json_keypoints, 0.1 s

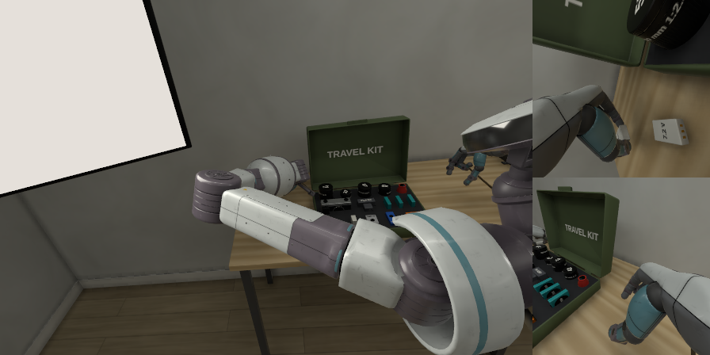R 656 -330 926, -5 44 -90, 99 13 1, 40, tips 22 16 153, 21 99 155, 9 54 93. L 883 347 860, 32 55 -77, -87 50 -1, 17, tips 21 -30 153, 23 -80 155, 9 -54 84. Base. Camera -223 477 1601, 86 -6 -51, -15 -98 -14
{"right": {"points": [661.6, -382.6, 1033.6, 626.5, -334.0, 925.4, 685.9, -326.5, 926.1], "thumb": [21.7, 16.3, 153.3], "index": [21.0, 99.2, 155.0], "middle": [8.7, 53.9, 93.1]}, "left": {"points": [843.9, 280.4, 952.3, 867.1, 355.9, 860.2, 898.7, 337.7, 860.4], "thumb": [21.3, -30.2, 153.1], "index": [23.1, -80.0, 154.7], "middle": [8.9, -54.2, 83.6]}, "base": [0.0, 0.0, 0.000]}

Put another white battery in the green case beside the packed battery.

{"right": {"points": [661.0, -382.7, 1033.7, 626.0, -333.9, 925.7, 685.3, -326.4, 926.4], "thumb": [21.7, 16.1, 153.3], "index": [21.5, 99.8, 155.0], "middle": [8.7, 54.0, 92.4]}, "left": {"points": [818.7, 272.6, 994.9, 835.8, 327.6, 889.1, 855.1, 317.8, 889.3], "thumb": [22.3, -43.2, 150.1], "index": [25.1, -68.0, 150.7], "middle": [8.9, -54.2, 79.6]}, "base": [-0.1, -0.1, 0.000]}
